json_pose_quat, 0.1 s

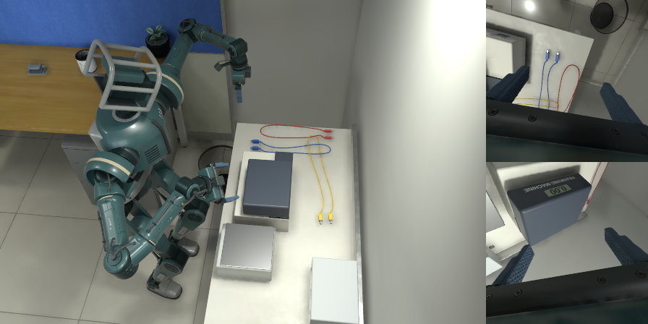R 426 -79 300, 41 69 -59, -53 71 46, 110. L 318 387 280, 4 -6 -100, -21 98 -7, 110. Base. Camera 823 -989 1680, -22 57 -79, 95 30 -4
{"right": {"position": [0.426, -0.079, 0.300], "rotation": [0.306, -0.185, 0.873, 0.330], "gripper": 0.110}, "left": {"position": [0.318, 0.387, 0.280], "rotation": [0.016, -0.105, 0.994, -0.031], "gripper": 0.110}, "base": [0.000, 0.000, 0.000]}

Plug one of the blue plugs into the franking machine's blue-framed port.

{"right": {"position": [0.426, -0.079, 0.301]}, "left": {"position": [0.336, 0.386, 0.240], "rotation": [0.017, -0.130, 0.991, -0.033]}}
